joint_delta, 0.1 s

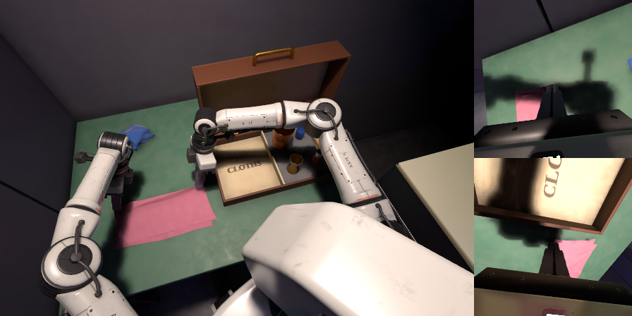R joints 106 19 -104 79 -58 74 -20, 490 -8 845, -11 30 -95, -95 25 19, 3. L joints 111 12 -126 56 -72 94 99, 581 247 844, -6 40 -91, 90 -37 -23, 2. Torso joints 208. Base. Camera 124 87 1584, 43 -30 -85, -57 -82 -1

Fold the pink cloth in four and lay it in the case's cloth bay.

R496499501494501503492502 L498496498498496500497498 B500500500
